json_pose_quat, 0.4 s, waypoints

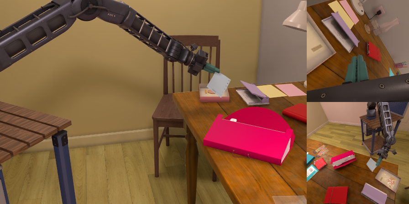R 658 874 164, 76 47 -46, 54 -6 84, 1. Camera 1287 -644 689, -50 78 -38, 85 53 -4
{"arm": {"position": [0.658, 0.874, 0.164], "rotation": [0.174, 0.536, 0.664, 0.492], "gripper": 0.001}}

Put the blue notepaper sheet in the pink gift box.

{"arm": {"position": [0.554, 1.008, 0.135], "rotation": [0.110, 0.462, 0.723, 0.502], "gripper": 0.000}}
